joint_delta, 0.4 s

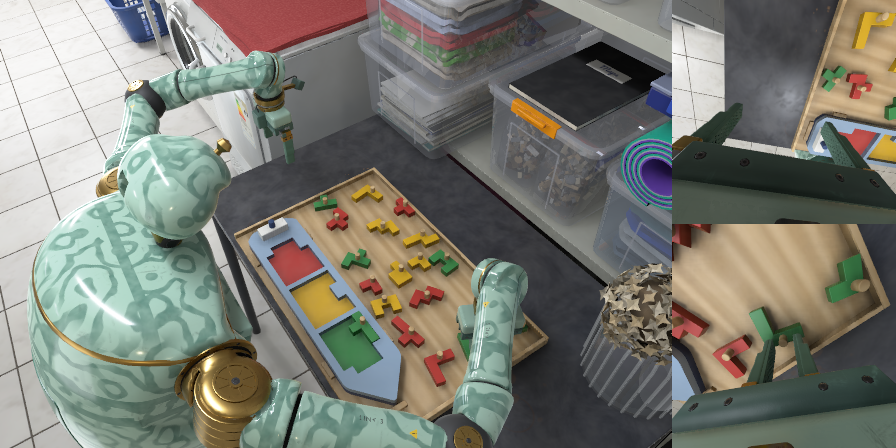R joints 91 44 -75 88 -139 113 -58, 595 -264 48, -1 0 -100, 89 -45 0, 26. L joints 107 72 -77 109 139 -127 82, 494 383 170, 0 0 -100, -1 -100 0, 110. Torso joints 161. Base. Camera 131 -606 1014, 30 60 -74, 85 -52 -7

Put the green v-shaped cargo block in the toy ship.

R487496500492498484504474 L500499500499500500500500 B500500500
